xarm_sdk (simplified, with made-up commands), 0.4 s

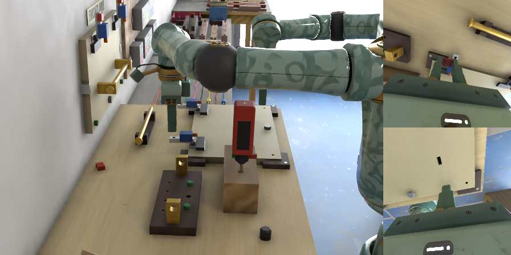R 479 -161 61, -1 0 -100, 42 -91 0, 0. L 585 181 86, -1 0 -100, 48 -88 -1, 23. Base. Camera -48 1260 593, 44 -81 -38, -88 -47 0
right.set_servo_cartesian([478.8, -161.4, 60.8, -179.7, 0.3, 24.7])
right.set_gripper_position(0)
left.set_servo_cartesian([585.3, 180.7, 85.8, -179.6, 0.3, 28.9])
left.set_gripper_position(176)
base.move(0.0, 0.0, 0.0)

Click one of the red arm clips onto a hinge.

right.set_servo_cartesian([478.8, -161.5, 60.9, -179.7, 0.2, 24.7])
left.set_servo_cartesian([593.8, 157.2, 81.1, -180.1, 0.3, 26.2])
left.set_gripper_position(131)
base.move(0.1, 0.1, 0.0)
